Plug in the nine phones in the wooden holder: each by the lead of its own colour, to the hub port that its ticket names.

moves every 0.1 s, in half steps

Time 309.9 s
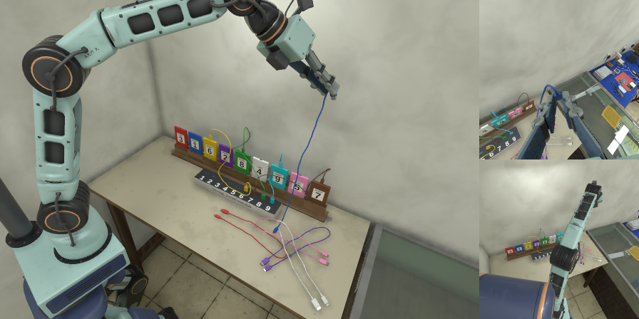C538 R550560408575565514550459424015e416545381

R484430513506498493500
R481452512505498496500
R481468512504498499500
R490484506
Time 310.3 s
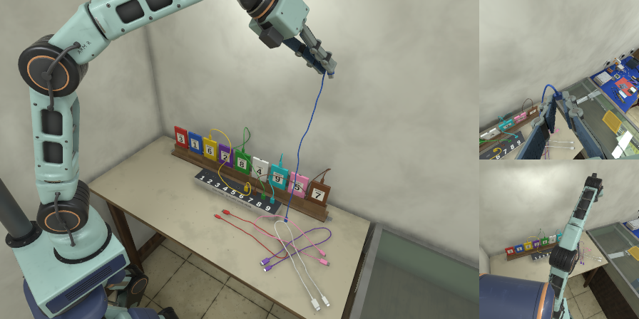C538 R546550411576563517550460423015e415544381

hold
hold
hold
hold
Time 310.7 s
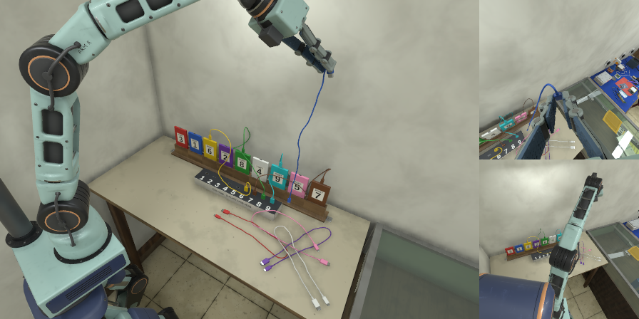C538 R546550411576563517551460423015e415544381

hold
hold
hold
hold
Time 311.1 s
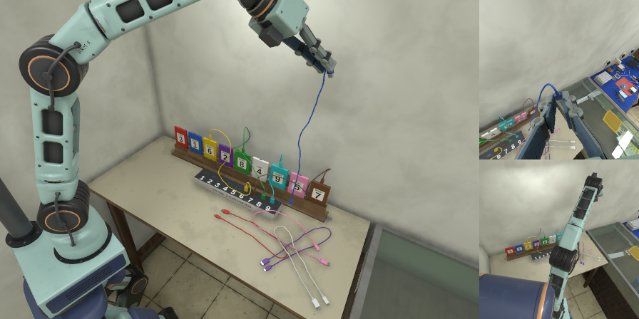C538 R546550411576563517551460423015e415544381

hold
hold
hold
hold
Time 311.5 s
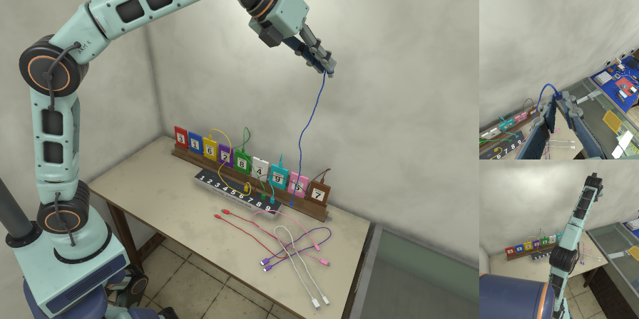C538 R546550411576563517551460423015e415544381

hold
hold
hold
hold
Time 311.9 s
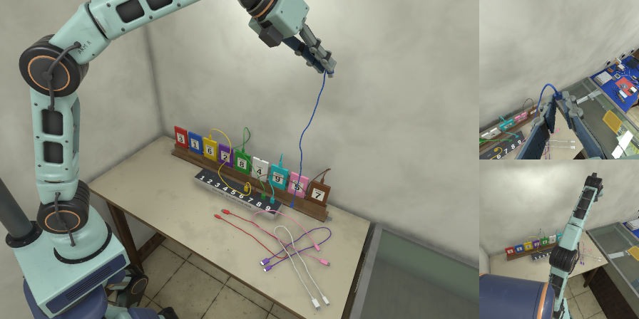C538 R546550411576563517551460423015e415544381

hold
hold
hold
hold
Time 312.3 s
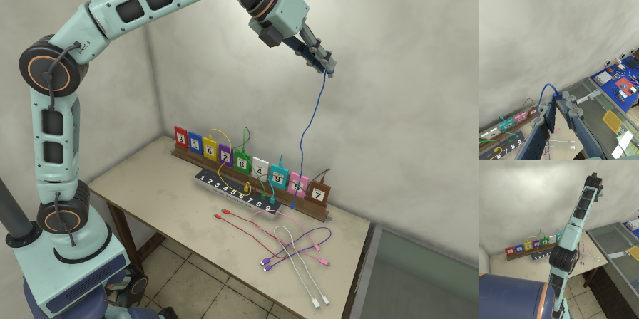C538 R546550411576563517550460423015e415544381

hold
hold
hold
hold
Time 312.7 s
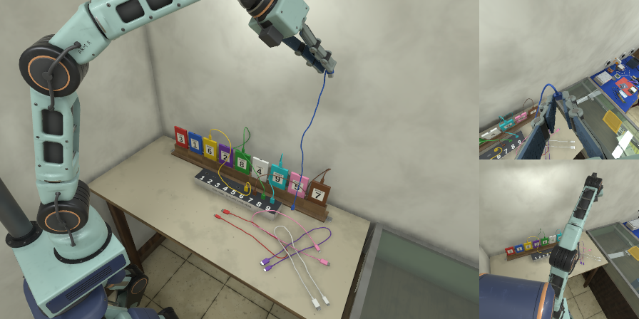C538 R546550411576563517551460423015e415544381

hold
hold
hold
hold
